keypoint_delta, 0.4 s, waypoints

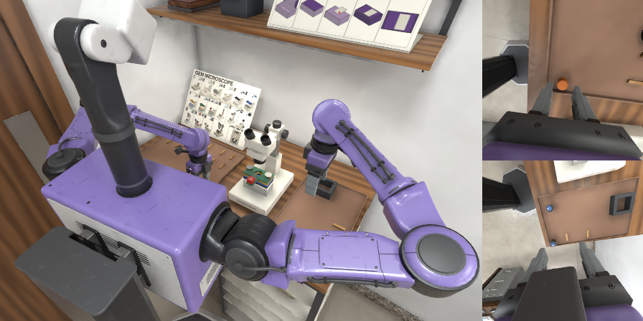R 206 531 538, 0 100 0, 56 0 83, 64. L -158 758 771, 0 100 0, 59 0 81, 38. Base. Camera 812, 0 64 77, 100 0 0

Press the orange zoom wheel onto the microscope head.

R500500500 L501534499499500501499500501 B500500500
